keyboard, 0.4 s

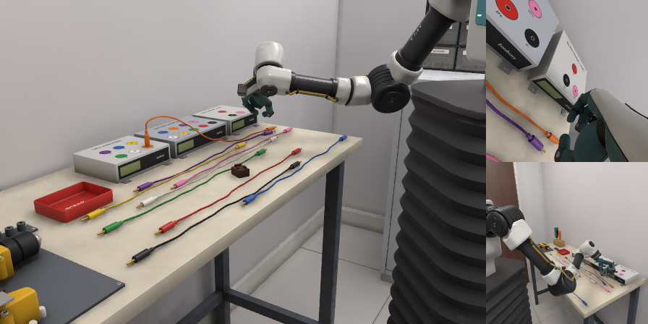R 54 338 1366, 35 88 32, -67 0 74, 10, tips 17 30 106, 18 65 107, 6 43 74, -10 40 66, -21 39 59. Base. Camera 390, 0 33 94, 100 1 0

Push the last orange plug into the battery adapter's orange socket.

> a3 s5 q4 x1
